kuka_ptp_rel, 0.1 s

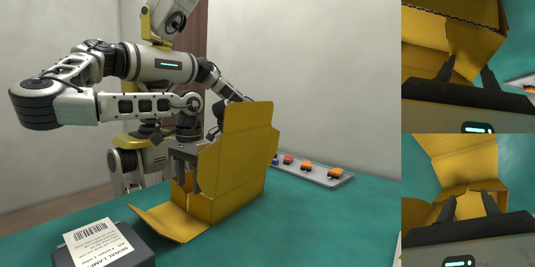R joints 60 40 -78 113 64 -91 -21, 380 -131 884, 3 0 -100, -100 -2 -3, 52. L joints 41 37 -73 127 22 -91 78, 382 99 877, 49 -4 -87, 1 100 -4, 52. Torso joints 454. Base. Camera 752 -456 1129, -70 68 -22, 69 72 3

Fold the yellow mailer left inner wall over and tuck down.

R: PTP_REL {A1 0.02, A2 -0.03, A3 0.01, A4 -0.11, A5 0.04, A6 0.01, A7 -0.08}
R: GRIP(52.5)
L: PTP_REL {A1 -0.32, A2 0.12, A3 -0.14, A4 -0.49, A5 -0.33, A6 0.68, A7 -0.09}
L: GRIP(46.0)
